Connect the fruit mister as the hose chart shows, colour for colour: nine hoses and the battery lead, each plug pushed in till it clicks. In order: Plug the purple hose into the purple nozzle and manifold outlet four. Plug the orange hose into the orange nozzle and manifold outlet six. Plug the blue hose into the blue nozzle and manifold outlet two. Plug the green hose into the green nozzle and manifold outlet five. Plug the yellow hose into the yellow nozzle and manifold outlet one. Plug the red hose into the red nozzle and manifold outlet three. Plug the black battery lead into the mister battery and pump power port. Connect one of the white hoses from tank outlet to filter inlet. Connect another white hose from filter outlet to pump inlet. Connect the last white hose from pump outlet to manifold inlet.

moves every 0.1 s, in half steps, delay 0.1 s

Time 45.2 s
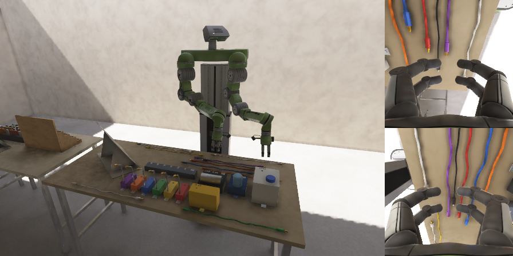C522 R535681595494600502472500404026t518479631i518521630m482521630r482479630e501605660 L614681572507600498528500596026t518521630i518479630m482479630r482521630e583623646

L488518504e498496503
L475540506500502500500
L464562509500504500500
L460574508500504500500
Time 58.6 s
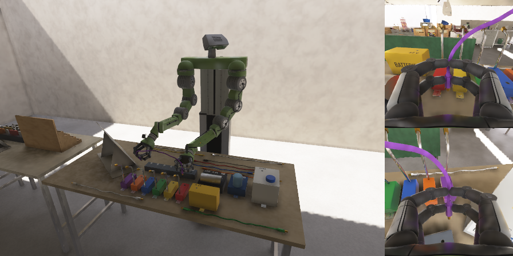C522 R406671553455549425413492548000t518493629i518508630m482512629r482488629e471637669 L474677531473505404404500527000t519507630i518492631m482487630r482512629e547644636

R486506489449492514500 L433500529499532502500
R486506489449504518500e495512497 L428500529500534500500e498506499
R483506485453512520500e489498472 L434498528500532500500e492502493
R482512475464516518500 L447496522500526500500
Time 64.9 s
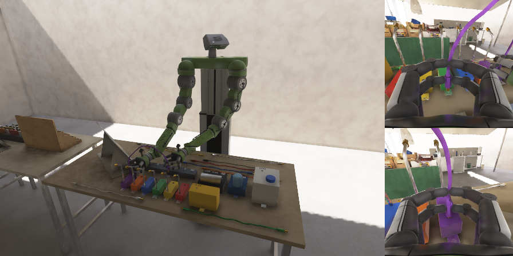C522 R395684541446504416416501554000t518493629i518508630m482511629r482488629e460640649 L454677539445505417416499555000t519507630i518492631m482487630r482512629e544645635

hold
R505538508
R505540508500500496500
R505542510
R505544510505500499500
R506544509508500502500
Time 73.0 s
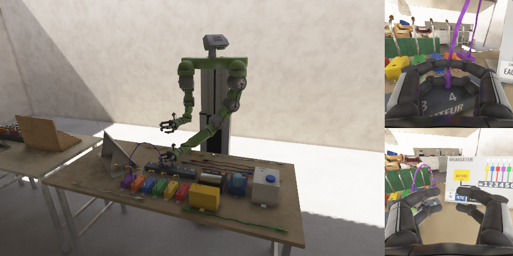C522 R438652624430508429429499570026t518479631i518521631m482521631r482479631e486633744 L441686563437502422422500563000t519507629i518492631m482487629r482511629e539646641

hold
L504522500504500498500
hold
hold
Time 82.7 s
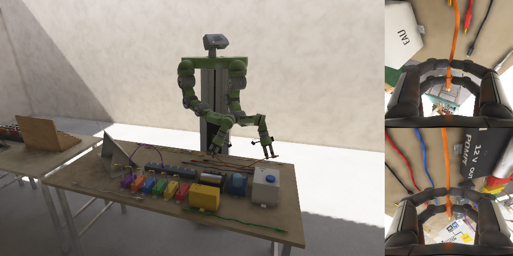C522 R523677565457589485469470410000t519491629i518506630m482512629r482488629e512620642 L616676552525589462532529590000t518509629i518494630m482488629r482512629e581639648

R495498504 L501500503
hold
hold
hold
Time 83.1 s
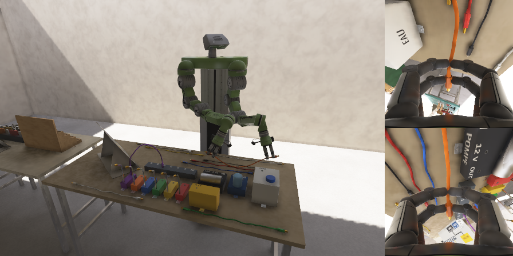C522 R523677566457589485469470410000t519491629i518506630m482512629r482488629e511621642 L616677552525589462532529590000t518509629i518494630m482488629r482512629e581640648

B500498500
B502491500
B504480500
R493500503500500500500 B507468500
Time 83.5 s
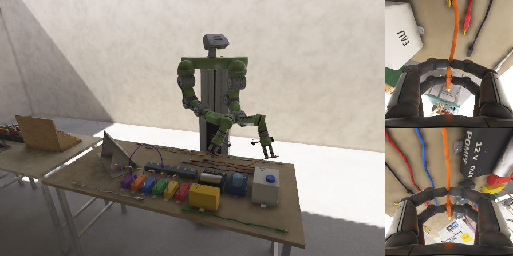C522 R522677566456589485469470410000t519491629i518506630m482512629r482488629e510621642 L615677552524589462531529590000t518509629i518494630m482488629r482512629e580640648

B509458500
B512449500
B513442499
B514437499
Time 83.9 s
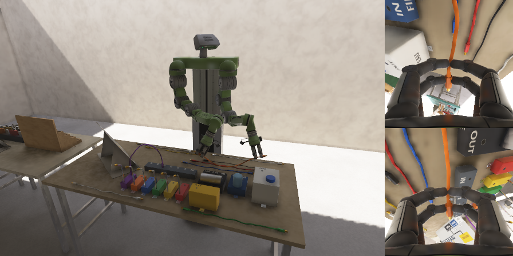C522 R498677568457589485469470410000t519491629i518506630m482512629r482488629e487621644 L591676554525589462532529590000t518509629i518494630m482488629r482512629e557639650

B514434500
B515433500
B514434500
B514437500
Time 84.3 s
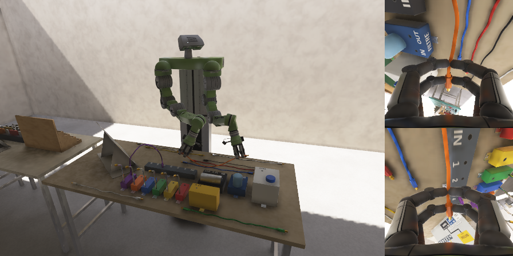C522 R470677570457589485469470410000t519491629i518506630m482512629r482488629e459621647 L563676556525589462532529590000t518509629i518494630m482488629r482512629e529640652

B513441500
B511448500
B509457500
B507467500
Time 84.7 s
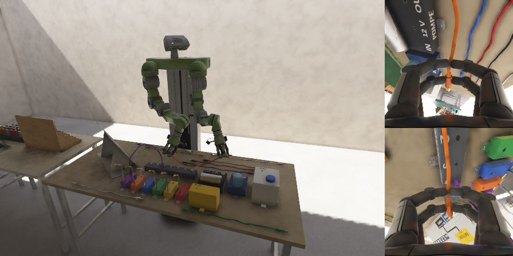C522 R449677572457589485469470410000t519491629i518506630m482512629r482488629e441620648 L542676558525589462532529590000t518509629i518494630m482488629r482512629e511640654

B505479499
L506502501 B502490500
hold
hold
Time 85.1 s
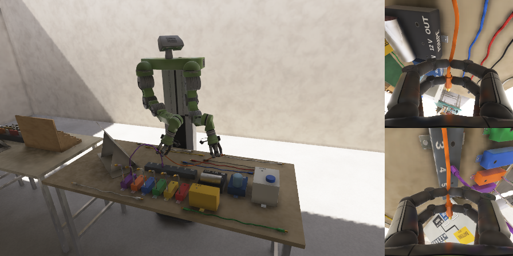C522 R441677573457589485469470410000t519491629i518506630m482512629r482488629e431620649 L534676559525589462532529590000t518509629i518494630m482488629r482512629e500640655

hold
hold
Rt500517488
Rm500474482r500527481
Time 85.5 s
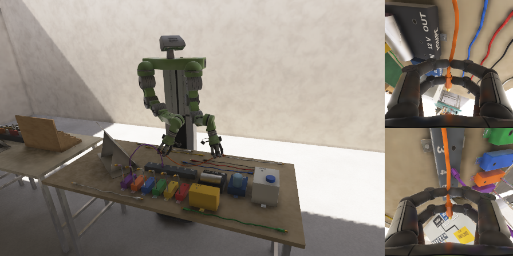C522 R443677573456589485469470410000t519491629i518506630m482512629r482488629e431620649 L535677559525589462532529590000t518509629i518494630m482488629r482512629e501640655

hold
hold
R503496523 L484498500500500512500
R501494545 L468496495499500525500
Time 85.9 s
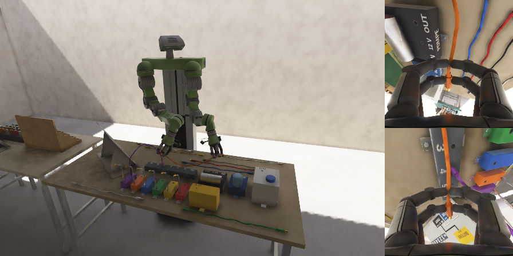C522 R442677574456589485469470410000t519491629i518506630m482512629r482488629e430621650 L534677559522590463531530590000t518509629i518494630m482488629r482512629e501639654

R489492564500502493500 L458494488498496538500
R479488569500502484500 L457494483498492550500
R471490559497506466500 L453496481496490556500
R469490544496512449500 L450496482496488556500
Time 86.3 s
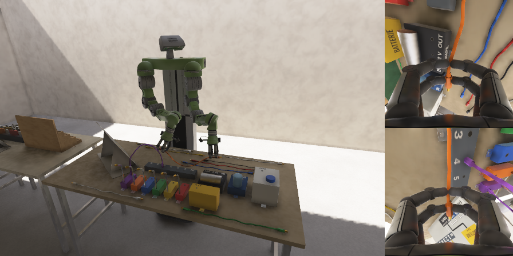C522 R439675586468593485464473411000t519492629i518506630m482512629r482488629e422625663 L524676555494592461515539591000t518509630i518494630m482488629r482512629e503636650

R466492533490516440500 L448498482498488557500
R466492529483518440500 L448498482497488559500
R467494527476520443500 L450500482495488558500
R467492527471522447500e451540599 L454500479496488556500e508500495
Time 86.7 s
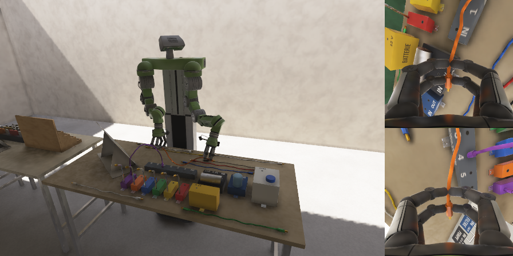C522 R434674591502597477447482417000t519492629i518506630m482512629r482489629e411629675 L514676551466584458493542590000t518509630i518494630m482488629r482512629e505635648

R469494528466522451500 L451502480496488556500
R470496526460524454500 L446502481498490557500
R471496525457526460500 L433500487498492557500
R472500523453526462500 L419502495498494557500
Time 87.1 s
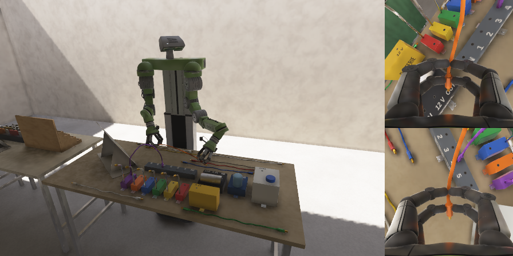C522 R428672596529580448426484434000t519492629i518506630m482512629r482488629e402638704 L500676546436561453467535588000t518509630i518494630m482488629r482512629e508636645

R474500524450526467500 L407502507500498554500r500474481
R475500525448528471500 L402500518502502550500
R477498523447528472500 L404498523502506543500
R477498523446528474500 L411498528503508537500
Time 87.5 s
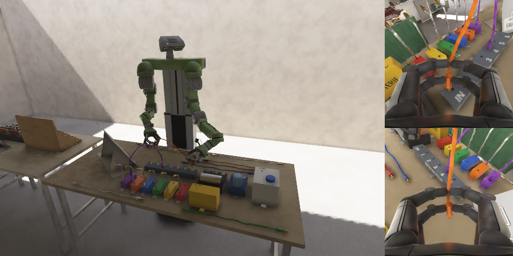C522 R424671599532549419412483456000t519492629i518507630m482512629r482488629e402640727 L481675548419535453458520589000t518509630i518494630m482488629r482512629e505639648

R475500522447532475500 L417500529504508533500
R474500524450534474500 L425500527503508530500
R471498525458534477500i500472477 L438500521503508525500
R467496527469536479500 L449498514504508521500
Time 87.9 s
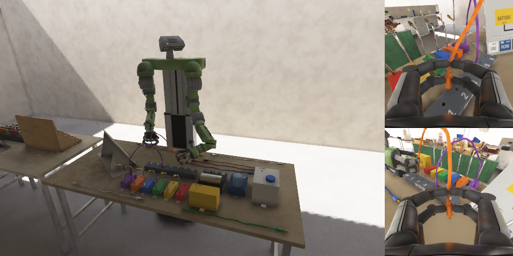C522 R418669604516514402402490482000t519492629i518507630m482512629r482488629e396642739 L465675553411519459460509591000t518509630i518494630m482488629r482512629e502642650

R467494527480536483500 L455498508505508519500
R464496528489534487500e442472484 L460500504506506518500
R472498523498528492500e454488486 L469500500505504515500t501481486
R486502512500516496500 L485500502
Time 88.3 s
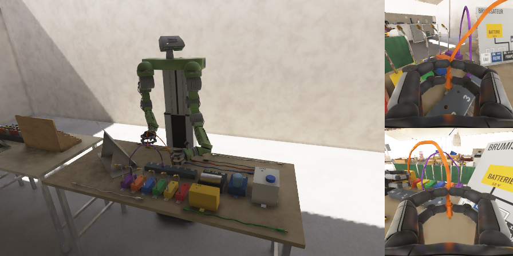C522 R410667609495505400400499505000t519492629i518507630m482512629r482488629e386636738 L456675554407509463463501593000t518509630i518494630m482488629r482512629e501643648

Rm500474481 L496498502
hold
hold
hold
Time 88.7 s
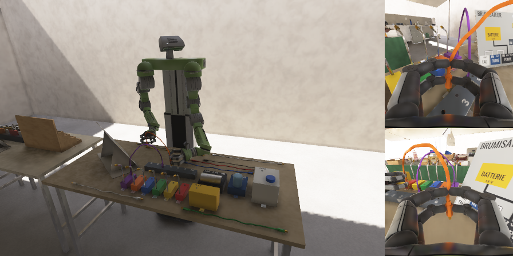C522 R409667609492505400400500508000t519492629i518507630m482512629r482488629e385636737 L456674554407508464463500593000t519509630i518494629m482488629r482512629e501643648

hold
R503500499 L501500498
hold
hold
hold
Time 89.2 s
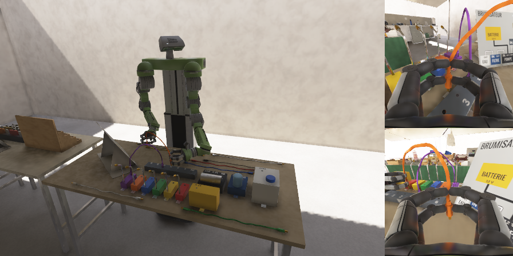C522 R410668609492505400400500508000t519492629i518507630m482512629r482488629e384637736 L456675554407508464463500593000t519509630i518494629m482488629r482512629e501643648

R500504496 L486492489
R497510489 L469486474
R496516484 L452482459
R495518481 L440480449
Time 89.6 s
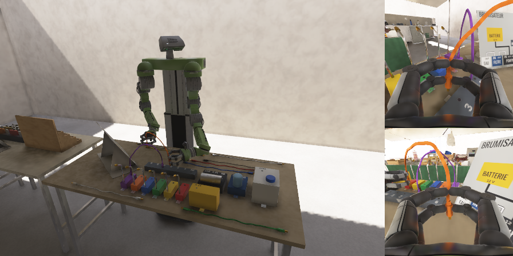C522 R410669607492505400400500508000t519492629i518507630m482512629r482488629e387639735 L452673550407508464464500593000t519509630i518494629m482488629r482512629e500642644

R497518477 L424476440
R496522476 L411476434500500500500
R495520478 L403482441
R495520481 L400492456
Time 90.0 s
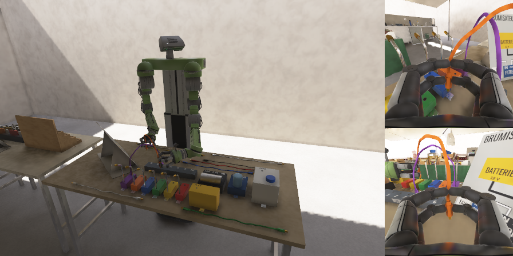C522 R409673602492505400400500508000t519492629i518507630m482512629r482488629e391643732 L435669537407507464464500593000t519509630i518494629m482488629r482512629e495639631

R498514485 L409510484
R498512487 L422524509
R498508492 L438536521
R499506495500498500500 L453536520
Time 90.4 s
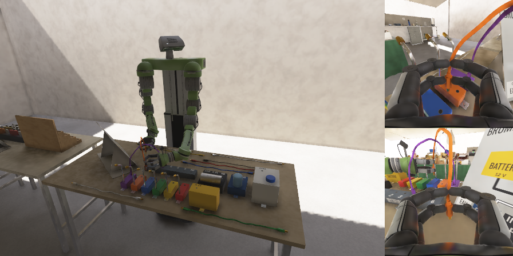C522 R408676599492505400400500508000t519492629i518507630m482512629r482488629e393645730 L419671534407508464464500593000t519509630i518494629m482488629r482512629e490639627

L468532514
L481524505
L490514501
L497504501
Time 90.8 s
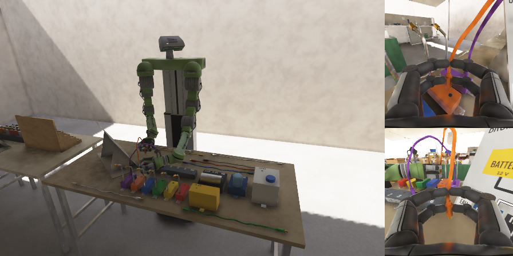C522 R408677598493505400400500507000t519492629i518507630m482512629r482488629e394646729 L411678536407508464464500593000t519509630i518494629m482488629r482512629e487641627

hold
hold
hold
hold
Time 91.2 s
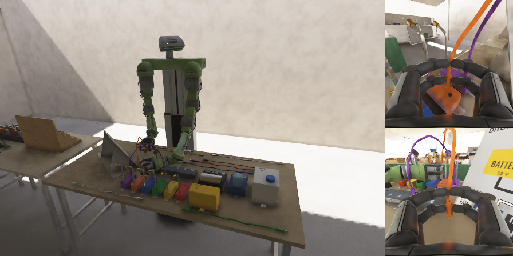C522 R408677598493505400400500507000t519492629i518507630m482512629r482488629e394646729 L411678536407508464464500593000t519509630i518494629m482488629r482512629e486641626

L499500506
L498500511
hold
L500498504
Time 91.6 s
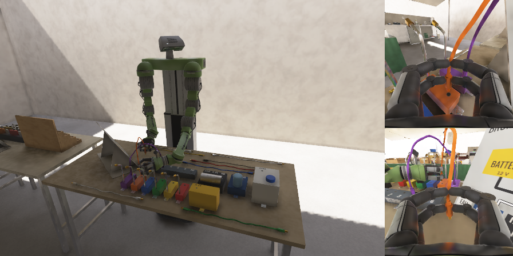C522 R408677598493505400400500507000t519492629i518507630m482512629r482488629e394646729 L410679537407508464464500593000t519509630i518494629m482488629r482512629e486641628

hold
hold
L502502501
L500512500
L500522500502500501500
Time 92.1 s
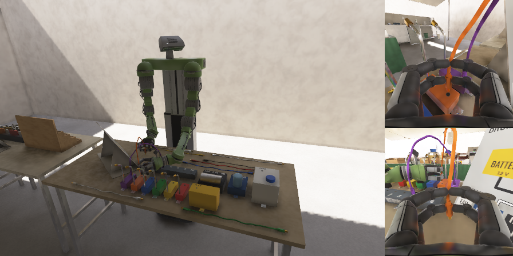C522 R408677598493505400400500507000t519492629i518506630m482512629r482488629e394646729 L410679537407508464464500593000t519509630i518494629m482488629r482512629e486641627

L499518502
L501512503
L501510503
L502512501
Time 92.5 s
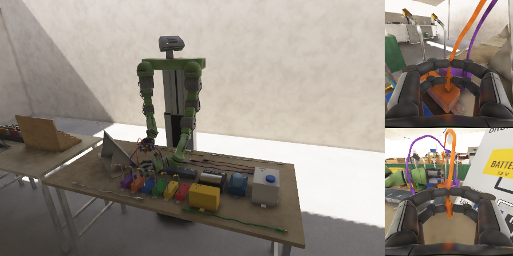C522 R408677598493505400400500507000t519492629i518506630m482512629r482488629e394646729 L410683537407508464464499593000t519509630i518494629m482488629r482512629e486642625

L501514503
L501516503
L501520503
L502518501
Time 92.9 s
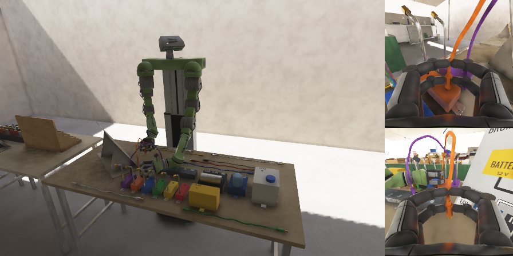C522 R408677598493505400400500507000t519492629i518506630m482512629r482488629e394646729 L410684537407507464464500593000t519509630i518494629m482488629r482512629e485641624

L501520503
L501524503501498498500
L501524505
L501526505m500526481
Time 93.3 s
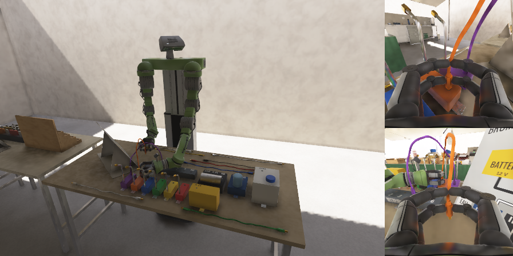C522 R408677598493505400400500507000t519492629i518506630m482512629r482488629e394646729 L410685537407507463463500593000t519509630i518494629m482488629r482512629e485641623

L501526505504498498500
L501526505
hold
hold
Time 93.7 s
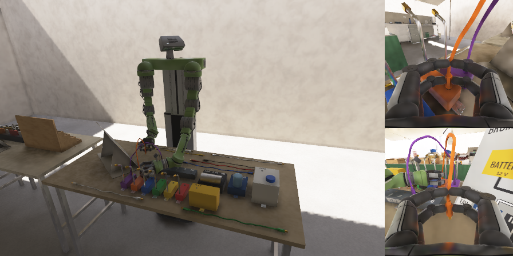C522 R408677598493505400400500507000t519492629i518506630m482512629r482488629e394646729 L410685537408508462462500593000t519509630i518494629m482488629r482512629e485642624

L501528505
L501530505499500497500
L501532505
L503532507503500499500
L502534508508500502500
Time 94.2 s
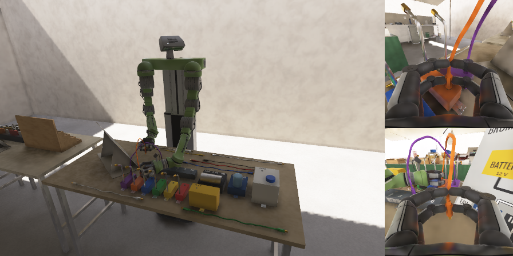C522 R408677599493504400400500507000t519492629i518506630m482512629r482488629e394646729 L410685537408508462462502592000t519509630i518494629m482488629r482512629e485642624

L502534508510500503500
L502534508
L502534508501502498500
hold
